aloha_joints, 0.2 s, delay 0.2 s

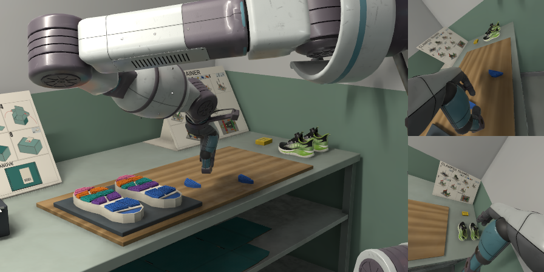R joints 72 48 -49 120 -130 96 -125, 651 -183 334, 0 0 -100, 100 0 0, 119, tips 21 -14 152, 30 130 154, 6 130 155. L joints 81 72 -99 127 39 -45 51, 524 252 72, -1 1 -100, -91 40 1, 18, tips 24 -31 133, 26 -84 135, 9 -54 92. Torso joints 555. Base. Camera -872 719 539, 92 -30 -24, -31 -95 0
[1.406, 1.256, -1.723, 2.216, 0.682, -0.790, 0.883, 0.15, 0.024, -0.031, 0.133, 0.026, -0.084, 0.135, 0.009, -0.054, 0.092, 1.257, 0.836, -0.855, 2.100, -2.273, 1.679, -2.188, 1.00, 0.021, -0.014, 0.152, 0.030, 0.130, 0.154, 0.006, 0.130, 0.155, 0.555, 0.000, 0.000, 0.000]

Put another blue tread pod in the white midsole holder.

[1.560, 1.051, -1.878, 2.008, 1.248, -0.557, 0.054, 0.14, 0.024, -0.032, 0.133, 0.025, -0.084, 0.135, 0.009, -0.054, 0.093, 1.253, 0.837, -0.856, 2.098, -2.273, 1.676, -2.188, 1.00, 0.021, -0.014, 0.152, 0.030, 0.130, 0.154, 0.006, 0.130, 0.155, 0.556, 0.000, 0.000, 0.000]
